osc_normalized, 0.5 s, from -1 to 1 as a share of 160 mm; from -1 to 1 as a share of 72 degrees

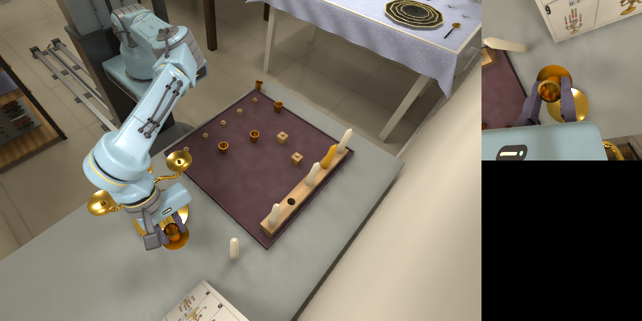R 713 -360 153, 43 -5 -90, -13 -99 -1, 28. Camera 941 -390 684, -39 42 -82, 72 70 2

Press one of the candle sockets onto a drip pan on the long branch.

[0.002, -0.003, -0.035, 0.000, 0.000, 0.000, 1.00]
